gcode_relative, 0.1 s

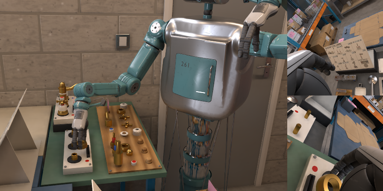R 548 -268 80, -1 0 -100, 87 50 -1, 43, tips 16 18 124, 21 75 125, 4 76 126. L 401 318 530, 0 0 -100, -100 0 0, 96, tips 15 12 123, 21 -106 124, 4 -106 125. Base. Camera 1289 598 696, -75 -56 -34, -61 79 3

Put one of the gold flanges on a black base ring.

T1 G91 G1 X11.8 Y2.6 Z2.3 A0.0 B0.0 C0.0 S28.0
